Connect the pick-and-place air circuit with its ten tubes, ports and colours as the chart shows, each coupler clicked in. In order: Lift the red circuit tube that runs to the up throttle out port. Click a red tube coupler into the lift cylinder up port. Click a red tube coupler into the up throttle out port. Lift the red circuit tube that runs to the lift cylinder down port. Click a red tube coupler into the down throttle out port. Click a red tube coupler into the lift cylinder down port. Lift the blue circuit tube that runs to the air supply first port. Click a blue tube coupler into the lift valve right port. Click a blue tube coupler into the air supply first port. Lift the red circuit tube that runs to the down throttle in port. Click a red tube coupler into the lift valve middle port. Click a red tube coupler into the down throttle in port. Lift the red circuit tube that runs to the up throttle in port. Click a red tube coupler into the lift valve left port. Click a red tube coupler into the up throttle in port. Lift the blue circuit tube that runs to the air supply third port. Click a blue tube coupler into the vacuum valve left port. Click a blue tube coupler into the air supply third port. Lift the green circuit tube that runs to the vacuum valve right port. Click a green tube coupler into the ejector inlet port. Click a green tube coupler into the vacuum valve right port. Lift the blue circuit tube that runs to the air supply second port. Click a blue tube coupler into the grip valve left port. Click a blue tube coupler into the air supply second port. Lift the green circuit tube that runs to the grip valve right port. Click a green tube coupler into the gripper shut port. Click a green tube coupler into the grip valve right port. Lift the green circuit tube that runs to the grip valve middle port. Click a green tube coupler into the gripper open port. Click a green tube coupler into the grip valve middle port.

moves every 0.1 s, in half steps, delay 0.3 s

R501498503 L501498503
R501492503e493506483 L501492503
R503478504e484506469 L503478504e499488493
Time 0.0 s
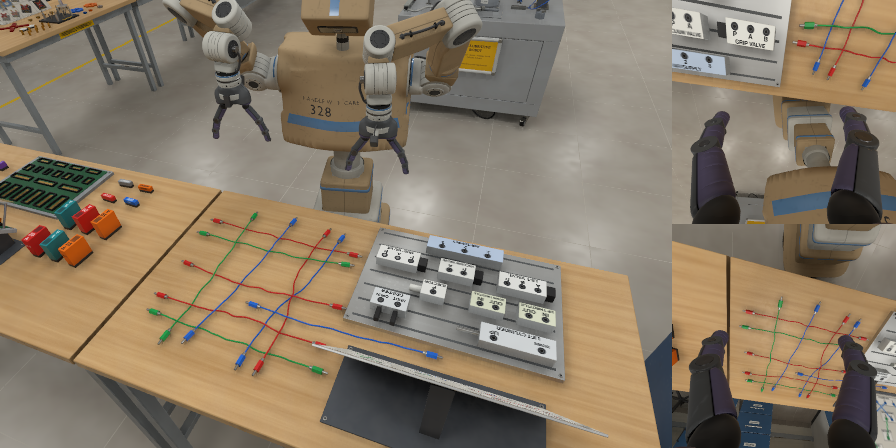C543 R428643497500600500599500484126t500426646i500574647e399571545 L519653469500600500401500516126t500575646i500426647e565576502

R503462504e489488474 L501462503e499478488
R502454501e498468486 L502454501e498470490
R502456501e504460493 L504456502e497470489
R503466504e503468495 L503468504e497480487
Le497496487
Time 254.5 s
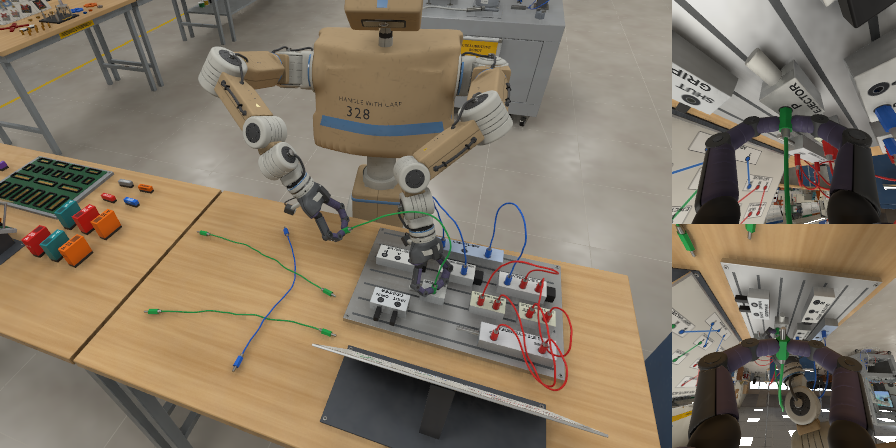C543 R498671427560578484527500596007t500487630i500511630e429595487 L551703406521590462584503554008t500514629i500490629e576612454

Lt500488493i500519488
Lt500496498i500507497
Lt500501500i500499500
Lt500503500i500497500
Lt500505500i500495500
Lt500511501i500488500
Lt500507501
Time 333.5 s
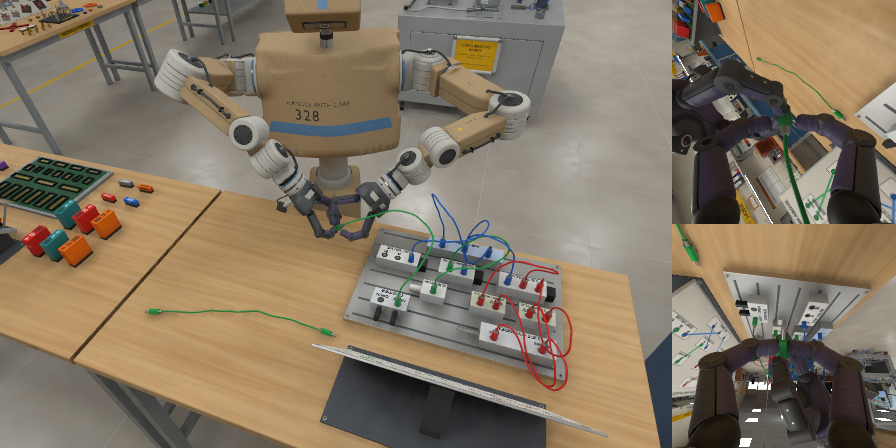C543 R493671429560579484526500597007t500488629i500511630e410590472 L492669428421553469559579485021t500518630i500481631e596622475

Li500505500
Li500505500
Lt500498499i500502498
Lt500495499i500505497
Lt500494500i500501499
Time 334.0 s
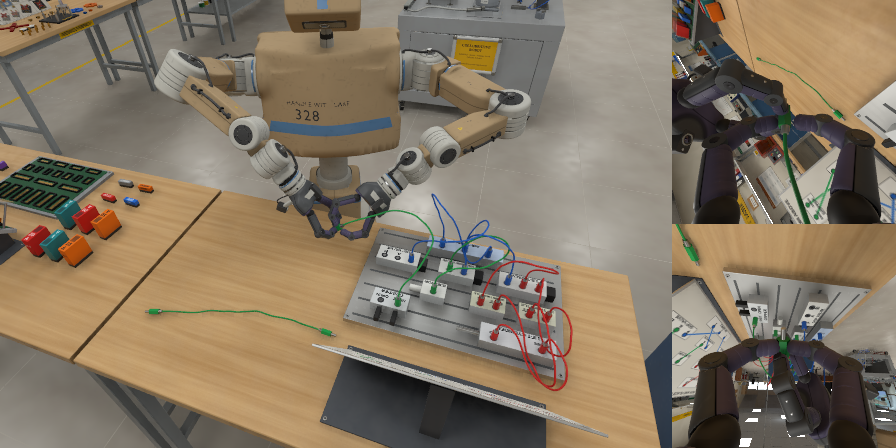C543 R493671429560579484526500597007t500488629i500511630e410590472 L492669428421553469559579485016t500520630i500488631e596621475

Lt500495501i500500501
Lt500498499i500505498
Lt500493495i500515491
Rt500511494i500482488 Lt500487491i500524483
Rt500504498i500493496 Lt500486490i500524482
Rt500499500i500501500 Lt500484490i500525482
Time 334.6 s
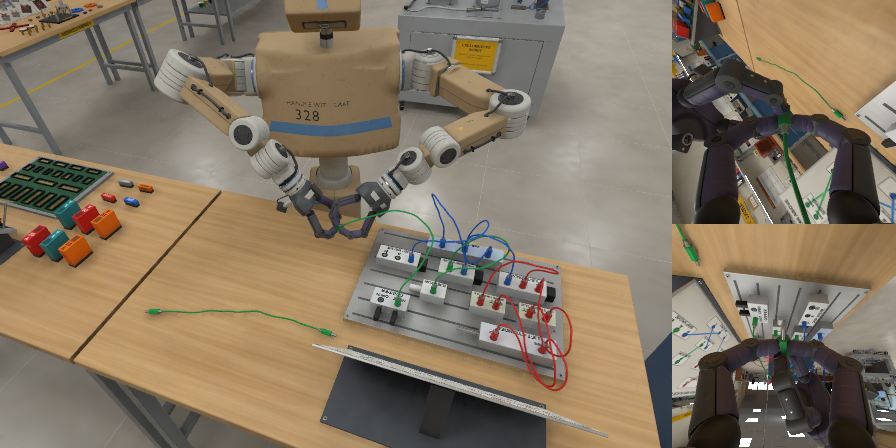C543 R493671429560579485526500597007t500488629i500511630e410590472 L492669428421553469559579485008t500514629i500489630e596621475

Rt500497500i500503500
Rt500495500i500505500
Rt500490500i500510500
Rt500494500i500508500
hold
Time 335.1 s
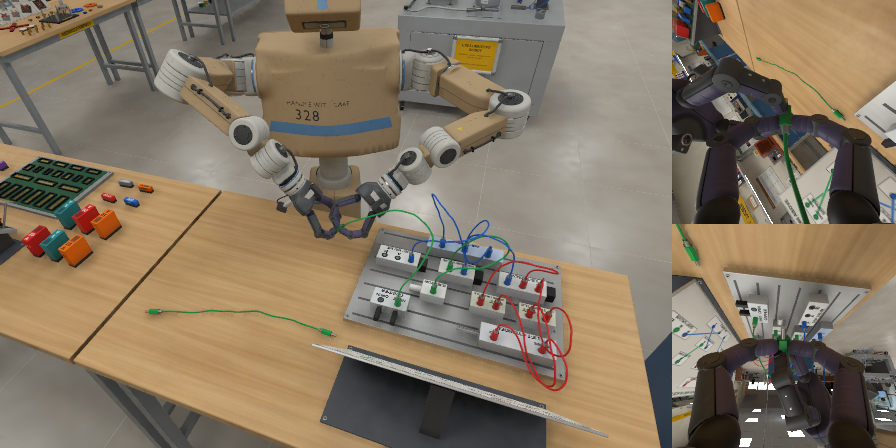C543 R493671429560579484526500597012t500484629i500513630e410590472 L492669428421553469559579485007t500514629i500490630e596621475

hold
Ri500500501
Rt500500501
hold
R494498504e493510496
R476498508e471512499
R453492512e453508505 L500498504
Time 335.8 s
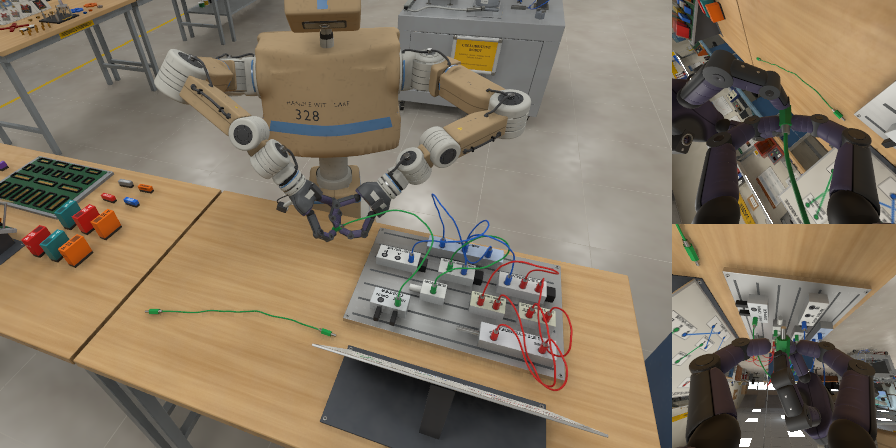C543 R493671429560579484526500597026t500478630i500521631e410590472 L492669428421553469559579485007t500514629i500490630e596621475

R434472515500500504500 L516496513505500494500
R420454515503500508500 L535498525514500485500
R406462512504502513500 L543512543522496471500
R394478509503502515500e444486530 L544530559527494456500
R387490505505500516500e445496528 L544540568525490447500e457434483
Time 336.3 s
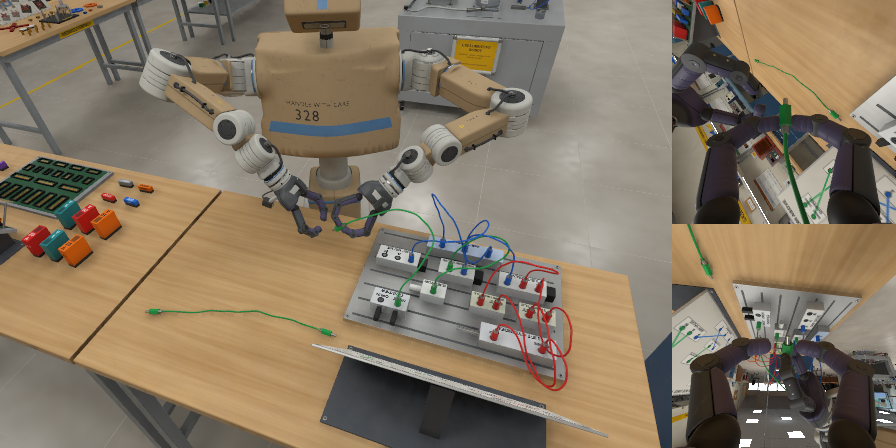C543 R480666432558580484526500597026t500478630i500521631e398587476 L496669430424558471563577489007t500514629i500490630e598618476

R386496502505500516500e452504523 L541544568518486444500
R387498501505502516500e452508523 L542548567508482441500
R391502502505502516500e463508519 L544552559499480441500
R389504502506500519500e469508518 L550558539487478442500
R389504502506500519500e472510515 L550556512479478444500e364478475
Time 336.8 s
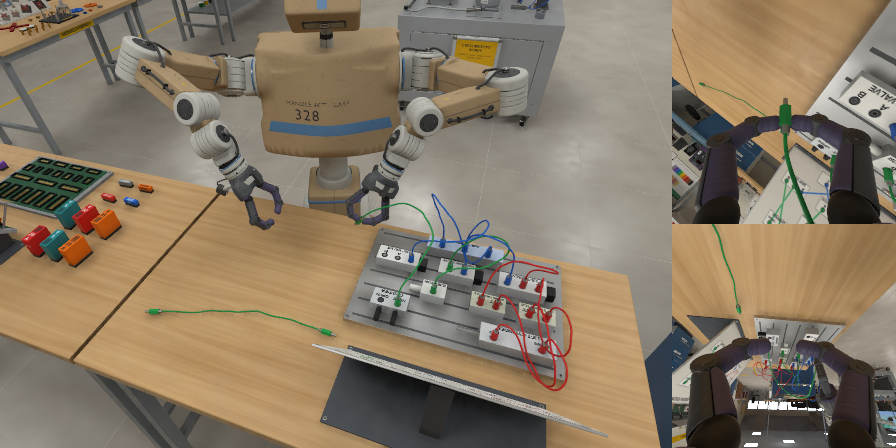C543 R451664433547588487527500596026t500478630i500521631e382586485 L509681447460589477590542508007t500514629i500490630e588604472

R392506501504502518500e476514512 L541544481474480451500e356478487
R392506501504502518500e479514510 L530530455471484460500e368484499
R393506503504502518500e486512506 L521518450481490477500e425498502
R394506502504502518500e490512502 L517510459491496491500
R394508502506500519500e494512499 L512506477
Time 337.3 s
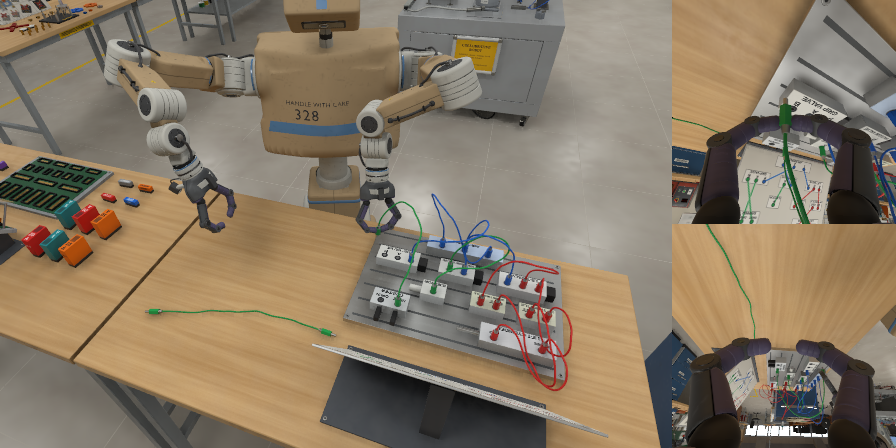C543 R420666433533594490528500596026t500478630i500521631e373589490 L521694445508590457597502522007t500514629i500490630e555597468

R395510502506500519500e502502496
R391510502504502518500
R389510502504502518500
R392512501504502518500
R392514501504502518500
